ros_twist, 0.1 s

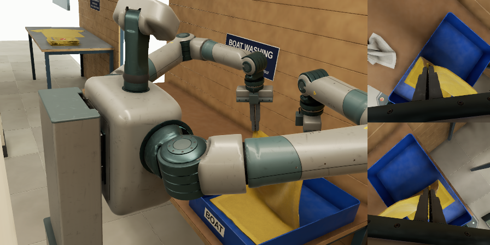R 599 -142 1123, 24 0 -97, -69 -71 -17, 4. L 598 116 1116, 24 0 -97, 69 -71 17, 3. Base. Camera -241 -735 1611, 48 79 -40, 87 -49 8

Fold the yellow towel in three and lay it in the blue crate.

right_twist: {linear: {x: -0.066, y: 0.004, z: -0.048}, angular: {x: 0.02, y: 0.13, z: 0.01}}
right_gripper: {position: 0.000}
left_twist: {linear: {x: -0.063, y: -0.008, z: -0.056}, angular: {x: -0.02, y: 0.16, z: 0.00}}
left_gripper: {position: 0.000}
cmd_vel: {linear: {x: 0.000, y: 0.000}, angular: {z: 0.00}}
